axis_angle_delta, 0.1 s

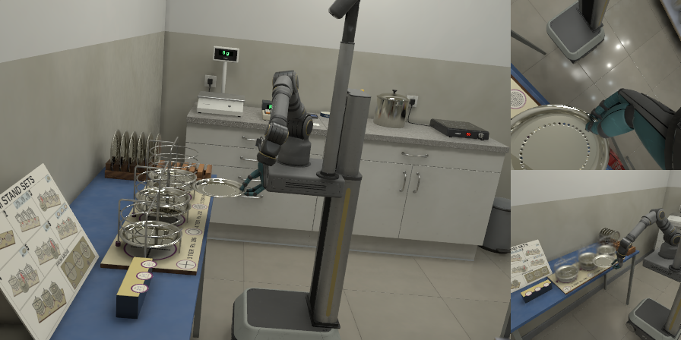R 271 452 960, 80 9 -60, -60 0 -80, 0, tips 12 34 104, 17 45 105, 4 46 105. Base. Camera 329 2054 1511, -5 -96 -29, -99 3 10

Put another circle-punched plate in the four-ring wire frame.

position: 6.0 0.1 -0.1; rotation: 0.92 -0.38 0.10 0.3; thumb: 0.2 1.8 -0.8; index: 0.0 -1.1 -0.5; middle: 0.0 -0.5 -0.3
base: 0.0 0.0 0.0
